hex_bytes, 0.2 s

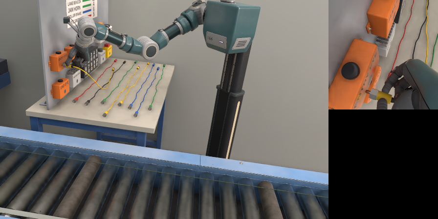R -401 439 1276, -51 79 -35, 11 46 88, 1, tips 18 36 106, 18 60 109, 6 45 62, -10 43 56, -22 42 51. Base. Camera 1486, 4 43 90, 100 -9 0

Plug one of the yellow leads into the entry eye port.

7E27FE7F1800800800FFF7E475E8997CA8978CC800800800800800800800800800800800800
